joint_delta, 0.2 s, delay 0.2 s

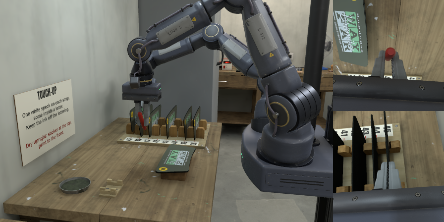R joints 17 50 15 62 8 71 80, 604 -186 118, 1 63 -77, 100 -1 1, 2. L joints -45 39 -53 92 17 61 79, 491 165 148, 1 -8 -100, 100 -2 1, 12. Torso joints 471. Base. Camera 227 1068 415, 20 -95 -24, -98 -20 -1

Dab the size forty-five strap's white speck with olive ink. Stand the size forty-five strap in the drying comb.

R504516497504499484491498 L564412490632513419362489 B500500500
